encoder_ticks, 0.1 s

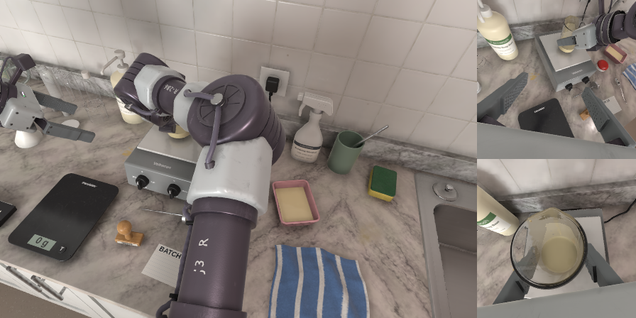R joints 108 -3 -112 73 -55 -14 -25, 698 84 141, 65 15 -75, 23 -97 0, 68. L joints 97 67 -66 128 -72 -1 -60, 521 229 236, 58 -41 -71, -57 -82 0, 104. Torso joints 739. Camera 156 -230 665, 65 17 -74, 29 -96 4
3276,2014,770,2881,1427,1889,1762,68,3148,2808,1292,3505,1231,2036,1364,104,739

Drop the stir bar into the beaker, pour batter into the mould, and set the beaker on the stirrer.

3266,2014,766,2884,1433,1878,1763,59,3148,2808,1292,3506,1231,2036,1364,104,739
